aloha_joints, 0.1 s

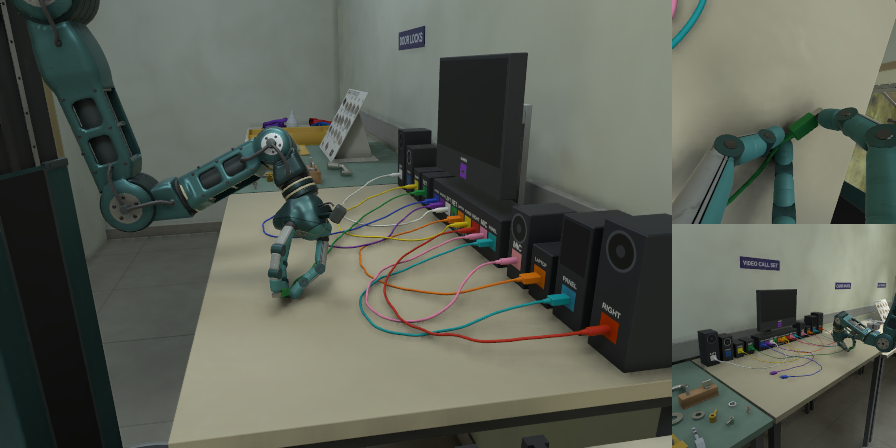R joints -20 5 110 -24 -88 162, 427 5 868, -7 -56 -83, -91 -31 28, 25, tips 0 -9 153, 40 23 152, -7 4 153. Torso joints 698. Base. Camera 694 -684 1210, -25 92 -30, 97 25 -3
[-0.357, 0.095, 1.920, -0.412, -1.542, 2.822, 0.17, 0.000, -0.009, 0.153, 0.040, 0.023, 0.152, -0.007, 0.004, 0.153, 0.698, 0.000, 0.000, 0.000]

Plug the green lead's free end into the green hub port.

[-0.439, 0.119, 1.815, -0.558, -1.544, 2.831, 0.07, 0.000, -0.008, 0.153, 0.040, 0.024, 0.152, -0.002, 0.001, 0.149, 0.698, 0.000, 0.000, 0.000]
